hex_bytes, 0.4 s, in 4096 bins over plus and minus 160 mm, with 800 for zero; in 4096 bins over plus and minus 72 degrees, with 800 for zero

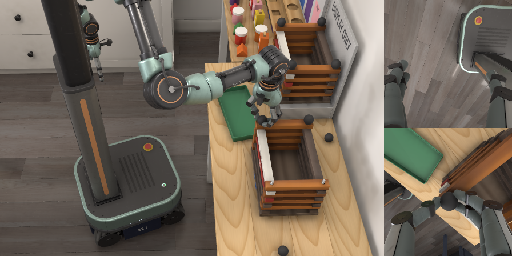R 226 1066 924, 0 100 0, 79 0 -61, 18, tips 0 -18 144, 12 17 146, -12 17 145. L -407 1367 1478, 0 100 0, 36 0 -93, 126, tips 0 75 145, 12 -74 147, -12 -74 147. Base. Camera 2044, 1 77 64, 100 -1 0

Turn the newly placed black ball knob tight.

81380A8037FF801D24F9E800800800800800800800800800800800800800800800000800800800800800800800800800800800800
